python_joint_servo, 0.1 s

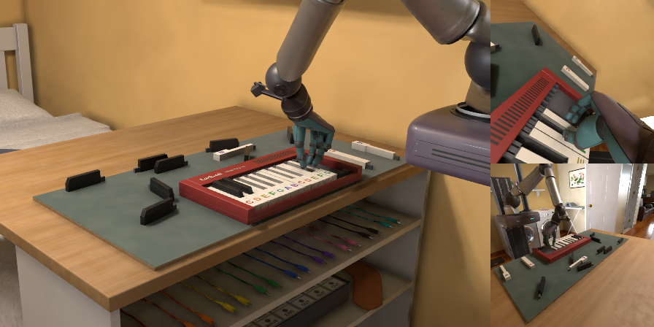R joints -53 55 -38 108 -3 43 116, 441 45 57, -4 0 -100, -2 -100 0, 18, tips 15 30 125, 24 62 125, 7 63 125, -10 42 58, -22 41 52. Torso joints 728. Base. Camera -355 1107 496, 65 -69 -32, -72 -69 3
arm.servo_j([-0.920, 0.962, -0.657, 1.877, -0.050, 0.747, 2.033])
arm.gripper.move(0.018)
arm.move_thumb(0.015, 0.030, 0.125)
arm.move_index(0.024, 0.062, 0.125)
arm.move_middle(0.007, 0.063, 0.125)
arm.move_ring(-0.010, 0.042, 0.058)
arm.move_little(-0.022, 0.041, 0.052)
torso.move(0.728)
base.move(0.000, 0.000, 0.000)

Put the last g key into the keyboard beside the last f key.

arm.servo_j([-0.940, 0.947, -0.668, 1.884, -0.055, 0.748, 2.042])
arm.gripper.move(0.007)
arm.move_thumb(0.015, 0.036, 0.125)
arm.move_index(0.024, 0.057, 0.125)
arm.move_middle(0.007, 0.059, 0.125)
arm.move_ring(-0.010, 0.040, 0.066)
arm.move_little(-0.021, 0.039, 0.060)
